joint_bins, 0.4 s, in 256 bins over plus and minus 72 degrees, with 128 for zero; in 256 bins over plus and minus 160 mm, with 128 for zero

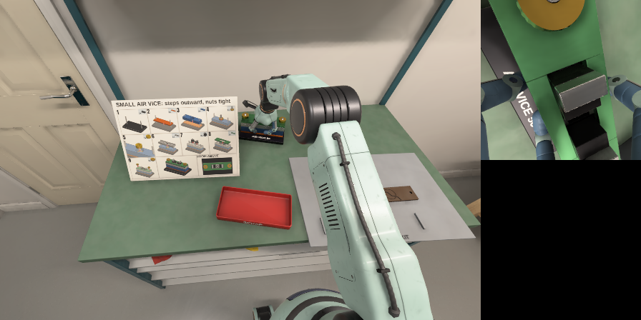R joints -4 59 59 -3 39 67, 730 44 48, 32 -1 -95, 45 -88 16, 59, tips 0 -40 145, 30 27 145, -31 -8 139. Torso joints 315. Base. Head -5 52. Camera 38 205 700, 62 -6 -79, -9 -100 0

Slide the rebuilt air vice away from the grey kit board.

128 139 106 129 140 127 97 128 110 134 149 141 136 107 140 138 128 128 128 128 128 128
